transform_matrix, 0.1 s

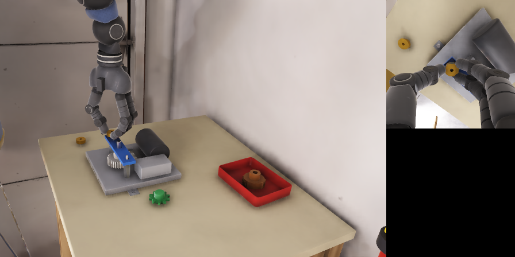R 470 24 942, 0 0 -100, 86 -52 0, 17, tips 0 -21 176, 15 18 177, -15 18 177. Camera 486 -862 1371, 21 88 -43, 98 -19 8
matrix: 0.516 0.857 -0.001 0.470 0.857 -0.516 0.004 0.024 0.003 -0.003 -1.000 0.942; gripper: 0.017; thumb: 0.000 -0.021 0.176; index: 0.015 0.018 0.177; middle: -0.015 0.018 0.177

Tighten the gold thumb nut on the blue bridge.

matrix: 0.820 0.573 0.000 0.471 0.573 -0.820 0.005 0.023 0.003 -0.004 -1.000 0.942; gripper: 0.002; thumb: 0.000 -0.008 0.170; index: 0.015 0.009 0.174; middle: -0.015 0.009 0.174
